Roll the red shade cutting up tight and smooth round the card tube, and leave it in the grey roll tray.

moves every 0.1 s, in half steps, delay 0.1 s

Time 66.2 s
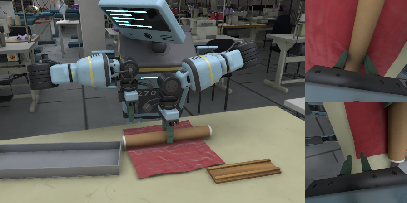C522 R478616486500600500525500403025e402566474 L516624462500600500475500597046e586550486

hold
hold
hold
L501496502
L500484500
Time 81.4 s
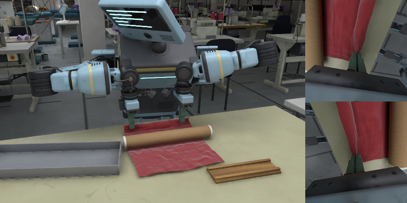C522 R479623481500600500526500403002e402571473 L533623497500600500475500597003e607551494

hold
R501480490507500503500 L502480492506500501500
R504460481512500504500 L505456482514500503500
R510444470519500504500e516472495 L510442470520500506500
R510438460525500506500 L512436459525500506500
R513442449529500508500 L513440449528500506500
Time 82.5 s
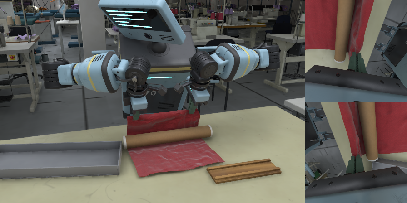C522 R484603461490593536524537410002e418563468 L538603476490593536477463590002e610554494

R518530432528500506500e584498483 L517528430528500506500
R516542440525500506500e586506486 L514542439525500506500
R513544456518500505500 L510544456519500504500
R507536474510500505500 L509538473511500502500
R502522489 L504522488
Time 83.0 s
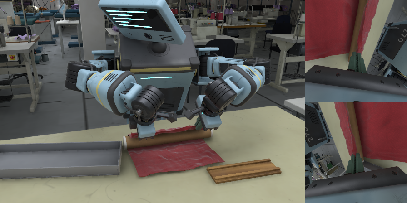C522 R489611444485580559520561423002e439563464 L543611458484579559480439577002e600566486

hold
hold
R500502500500500500516 L500500500500500500516
hold
hold
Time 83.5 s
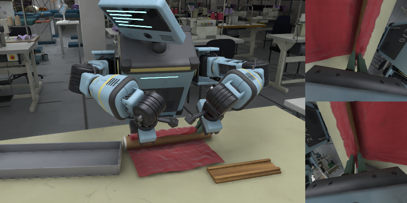C522 R489613443484579559520561424010e442565463 L543613457485579559480439577008e598568485

hold
R499500498499502498500 L499498498497500499500
R502498489488502496500 L501498487486500497500
R505496478474500493500 L505496478474500493500
R505490482466500491500 L505490482468498490500
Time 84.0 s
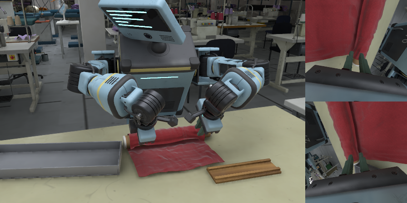C522 R489612441486583554521556420018e441565463 L544613455486583554479445581018e599567486

R503486493463500490500e451462512 L503486493463498490500
R498482508463500490500e441454519 L498482508463500490500
R493480523466502491500 L494480525464500492500
R486484549471502492500 L487484551470500493500
R483486563477500493500 L483488567477500493500
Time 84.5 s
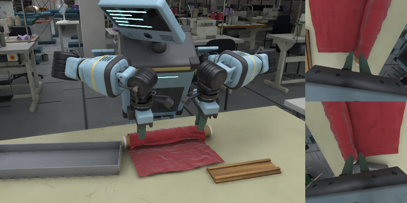C522 R489609443494597523524524406018e427555467 L543608458494597522475477594018e606557491

R488494545486500497500 L488496548
R496498517 L495500515497500499500
hold
hold
R496502509485500495540 L498500511485500495540
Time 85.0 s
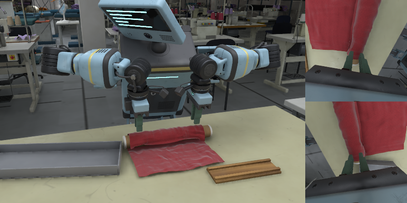C522 R487607451496599515525515404018e418551471 L541608465496599515475485596018e610553495

R495506518469500491540e462482522 L495504518469500491540e508472516
R494510520463500490540e460482523 L494512520463500490540e506470517
R496520517463500490540e467492519 L496522517463500490540
R498534508466500491527e471500514 L500534507466500491527
R499542503469500491500 L499542503469500491500
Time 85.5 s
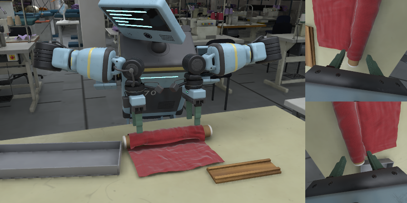C522 R486611455504599485525485404071e409549475 L540611470504599485475515596071e611548498

R501542497480500494500 L500542496481500496500
R502540492 L501540490
R502536489 L502536489500500500500
R502528492 L505528492
R501514497 L502514496
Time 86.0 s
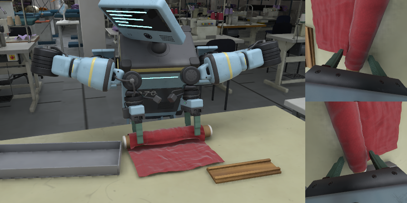C522 R486621453507596473525473407076e407553475 L540621468507596474475527593076e610551496

R500504500
hold
hold
R500500500500500500468 L500500500500500500468
hold
hold
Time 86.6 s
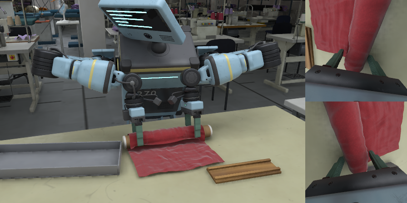C522 R486623453507596474525473407074e408554474 L541623468507596474475527593067e610552495

hold
hold
hold
R499500503504500502500 L499498503503500501500
R498496508509500504500 L499496510508500502500
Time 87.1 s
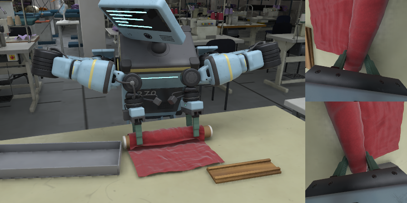C522 R486623453507596474525473407050e408554474 L540623468507596474476527593050e610552495

R496496509517500504500 L499496510517500504500
R496498505526500507500 L502498506526500507500e507504503
R497500499532500510500 L503500501531500509500
R498500497534500509500e523506488 L503500498533500507500
R498500494534500509500 L505500497534500509500
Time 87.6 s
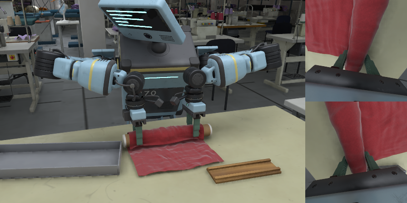C522 R486622454501600495525495403050e410555473 L540622469501600495475505597050e611554495

R497500492535500511500 L504500495534500509500
R499502491535500511500 L505502492535500506500
R499502491532498510500 L505500492535502506500
R499500491532498510500e541516483 L505500492533502507500
R501500490534500509500e543516485 L505502492533500507500
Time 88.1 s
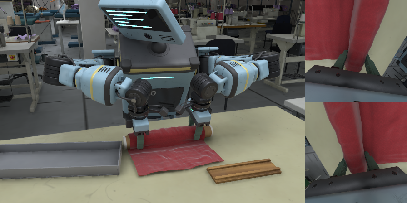C522 R486622452493596527525528407050e419559468 L541622467492596528476471593050e610561492

R501502490534498509500 L505502492533500507500
R499504491534498509500 L503502493534502509500
R498504494526500507500 L504502495526502507500
R498502497512498504500
L503502501503502501500
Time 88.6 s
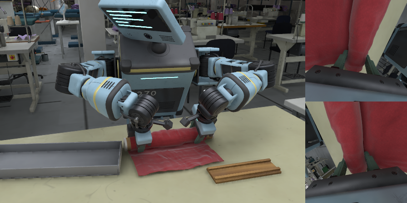C522 R487622450487584553521554419050e430565464 L541623465485584552479446581050e606569488

L501502502
hold
R497502499501500502510 L503500501499502498510
R498502501500500500505 L503502501500502500505
R499504498 L500502500500500500500
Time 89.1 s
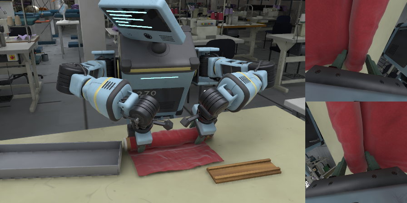C522 R487622451487584553521555419059e431565464 L542622466486584552479446581060e605569488

R502504492 L499500491
R506500487 L499496484
R509494480490500499500 L503490479491502496500
R508488476478500495500 L507486477479500492500
R508482476469500491500e480466510 L506482475469500491500e510464512
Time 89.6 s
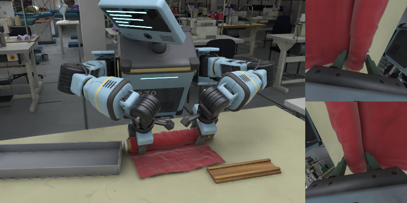C522 R488622448487585550521552417055e433565464 L542622462487585550478448583055e604568488

R507482474466500491500e474462514 L506484475466500491500e511460510
R507486474466500491500 L506486472464500492500e512460516
R506490472466500491500 L508488471464500492500e510470512
R508490471463502490500 L508490471465500489500
R507492474463502490500 L507492474466500491500
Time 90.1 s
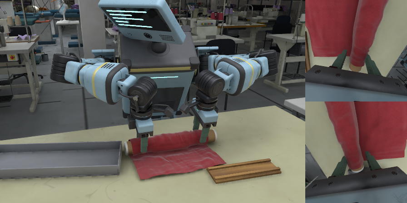C522 R490617440495598518525519405055e426557467 L544617455495598518475482595055e607559491

R506496480474500493500 L506494480472500494500
R505498485485500495500 L505498485483500496500
R504500491 L502500489
R501502497497500499500
hold
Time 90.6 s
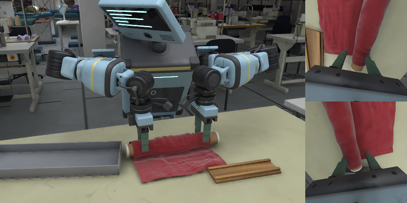C522 R491616436500600501525501403055e422554469 L545616450500600500475500597055e608555493

hold
R498490501500500500465 L500502500500500500465
R497478507
R495478522
R491488534e481484512
